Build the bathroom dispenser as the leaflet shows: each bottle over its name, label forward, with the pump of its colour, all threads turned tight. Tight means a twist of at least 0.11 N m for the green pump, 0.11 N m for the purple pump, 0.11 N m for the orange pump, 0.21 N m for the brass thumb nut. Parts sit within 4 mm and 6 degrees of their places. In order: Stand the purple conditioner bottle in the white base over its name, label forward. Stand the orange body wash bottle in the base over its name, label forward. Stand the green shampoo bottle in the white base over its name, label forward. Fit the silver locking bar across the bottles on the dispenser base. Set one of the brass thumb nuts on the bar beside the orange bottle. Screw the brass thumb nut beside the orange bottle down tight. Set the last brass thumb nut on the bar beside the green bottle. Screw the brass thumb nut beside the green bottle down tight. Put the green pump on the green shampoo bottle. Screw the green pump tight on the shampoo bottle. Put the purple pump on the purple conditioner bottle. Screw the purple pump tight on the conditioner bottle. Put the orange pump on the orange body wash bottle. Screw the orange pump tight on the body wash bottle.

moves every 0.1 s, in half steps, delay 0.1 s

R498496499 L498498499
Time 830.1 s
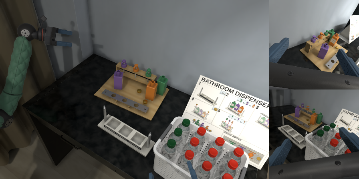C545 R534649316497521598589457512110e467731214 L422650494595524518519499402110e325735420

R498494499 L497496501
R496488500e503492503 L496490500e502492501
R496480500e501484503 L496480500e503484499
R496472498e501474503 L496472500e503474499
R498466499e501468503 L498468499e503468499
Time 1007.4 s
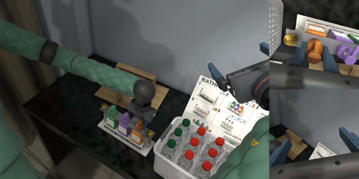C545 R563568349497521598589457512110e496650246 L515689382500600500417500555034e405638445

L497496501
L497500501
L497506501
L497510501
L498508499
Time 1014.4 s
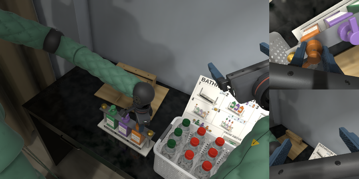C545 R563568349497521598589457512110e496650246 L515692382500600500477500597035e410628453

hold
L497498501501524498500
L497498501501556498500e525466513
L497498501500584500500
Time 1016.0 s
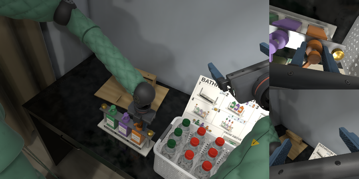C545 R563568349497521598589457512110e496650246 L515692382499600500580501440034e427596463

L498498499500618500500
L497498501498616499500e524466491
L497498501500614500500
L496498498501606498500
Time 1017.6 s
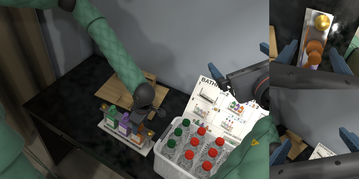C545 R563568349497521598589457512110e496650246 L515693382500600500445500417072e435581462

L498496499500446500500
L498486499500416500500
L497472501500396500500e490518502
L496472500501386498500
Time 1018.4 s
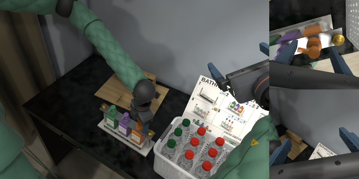C545 R563568349497521598589457512110e496650246 L515688382500600500556500417072e429589464

L498496499500384500500
L496498500500384500500e483548488
L496498498500384500500
L498498499501386498500
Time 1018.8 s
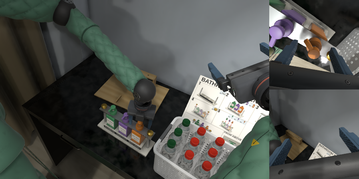C545 R563568349497521598589457512110e496650246 L515688382499600500599500487072e424599464

L498500499500384500500
L498498499500384500500e483550479
L496498498500384500500
L496496498502384501500
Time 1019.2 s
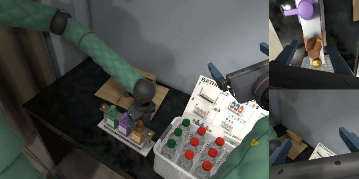C545 R563568349497521598589457512110e496650246 L515689382500600499576501564072e419609461

L496498500502384501500
L497498501501386498500e481554470
L497498501501382498500
L497496501500386500500
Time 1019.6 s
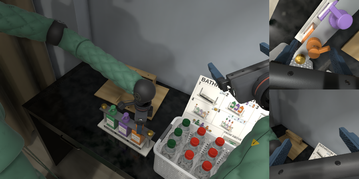C545 R563568349497521598589457512110e496650246 L515689382500600500502500600072e413621457

L496498498500384500500e481556459
L498500499500384500500
L498498499501386498500
L496498498500384500500e480556445
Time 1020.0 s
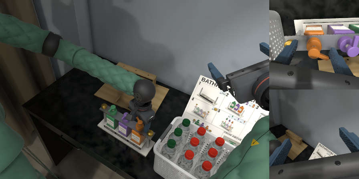C545 R563568349497521598589457512110e496650246 L515688382500600500427500568072e408633449

L496496498500386500500
L498496499503396499500
L498498499503412499500e490538448
L498498499500442500500
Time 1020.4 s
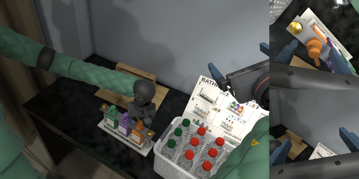C545 R563568349497521598589457512110e496650246 L515688382500600500400500494072e402645438

L497498501500476500500
hold
hold
L496510498
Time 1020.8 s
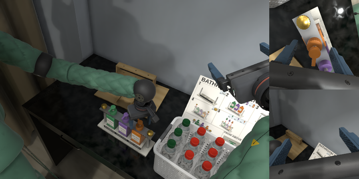C545 R563568349497521598589457512110e496650246 L515689382500600500405500468072e400648434

L496522498
L496520498
L498506499501502498460
L498500499501502498460
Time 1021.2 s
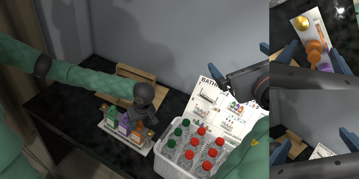C545 R563568349497521598589457512110e496650246 L515692382500600500405500468072e400649433

L497498501500500500460
L497496501500500500460
L498496499500500500490
L498496499500500500490
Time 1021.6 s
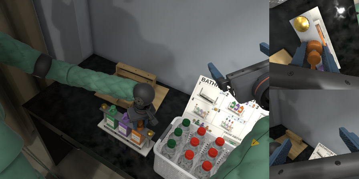C545 R563568349497521598589457512110e496650246 L515693382500600500405500469034e399649433

L498496499500504500490
L497496501500530500500
L497496501500562500500e524466535
L497496501500588500500
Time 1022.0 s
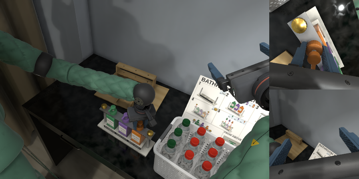C545 R563568349497521598589457512110e496650246 L515693382500600500402500482034e400648434

L497496501500606500500e534444552
L497496501500612500500
L497496501498612499500e535440544
L498496499500614500500
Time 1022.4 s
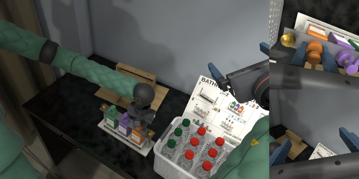C545 R563568349497521598589457512110e496650246 L515693382500600500416500554034e405638445

L498496499500614500500
L498496499500614500500e536440531
L497496501498612499500
L497496501500614500500
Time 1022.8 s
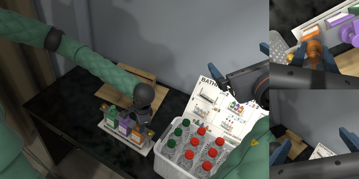C545 R563568349497521598589457512110e496650246 L515693382500600500483500598034e411626454

L497496501500614500500e536444518
L498496499500614500500
L498496499500610500500
L496496498500610500500e535448509
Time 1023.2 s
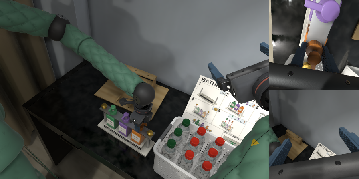C545 R563568349497521598589457512110e496650246 L515693382500600500561500579034e417614459

L497496501500612500500
L497496501500614500500
L497496501500612500500e531456499
L497496501501598498500
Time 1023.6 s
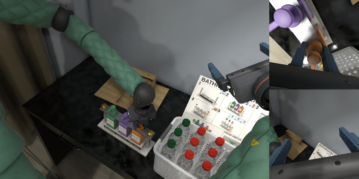C545 R563568349497521598589457512110e496650246 L515693382499600500599501510034e423604462

L497496501501582498500
L498496499500566500500
L498496499500552500500
L498496499500546500500e517482492
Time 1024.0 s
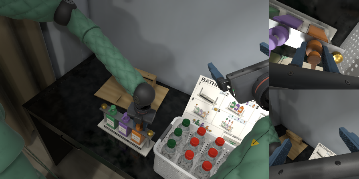C545 R563568349497521598589457512110e496650246 L515693382499600500590501456034e426597463

L497496501501544498500
L498496499501546498500
L496496498500544500500
L496496498498528499500
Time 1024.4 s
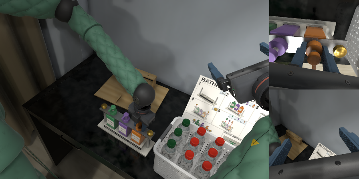C545 R563568349497521598589457512110e496650246 L515693382500600501571501430034e428593463

hold
hold
L498496499500502500500
L498496499500502500518
hold
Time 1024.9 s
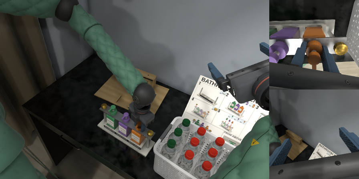C545 R563568349497521598589457512110e496650246 L515693382500600500566500425034e429592463

hold
hold
L496496500
L496482500
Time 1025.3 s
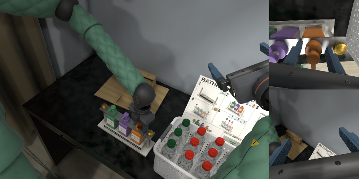C545 R563568349497521598589457512110e496650246 L515693382500600500565500424052e429592463

L497466501
L497444501e511472505
L496432500501496498500e506464511
L487426499499474488500
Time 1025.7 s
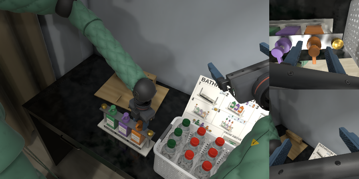C545 R563568349497521598589457512110e496650246 L515685382500600500565500424052e429588465

L477430498497450477528
L468438499493430466500
L461440498487418461500
L457444498479414458500
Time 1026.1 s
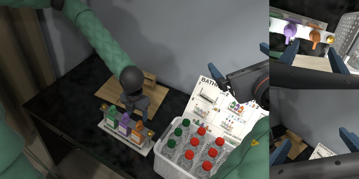C545 R563568349497521598589457512110e496650246 L510671382519598500588484455077e422585473

L455446498475416458500
L456452496470422460500
L458456497468432464500
L461466498476452474500
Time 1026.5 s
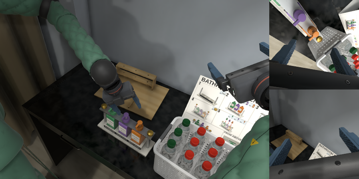C545 R563568349497521598589457512110e496650246 L502660382546589501588455516080e403599480

L468476499487474485500
L481486498494488493500
hold
L498498499
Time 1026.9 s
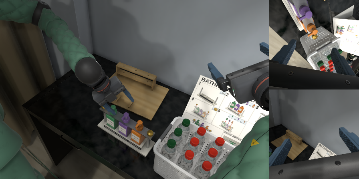C545 R563568349497521598589457512110e496650246 L497656381554584502578449535080e391609481

hold
hold
L496496500
L496496500
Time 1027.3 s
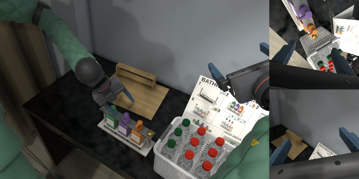C545 R563568349497521598589457512110e496650246 L497656381554584502579449535080e391609481

L496496500
hold
hold
hold
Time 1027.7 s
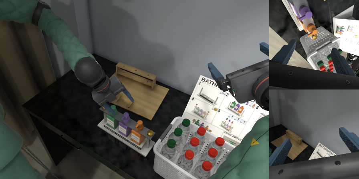C545 R563568349497521598589457512110e496650246 L496656382554584502579449535080e391609481

hold
hold
hold
hold
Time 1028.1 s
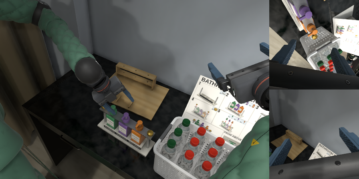C545 R563568349497521598589457512110e496650246 L496656382554584502579449535080e391609481

done
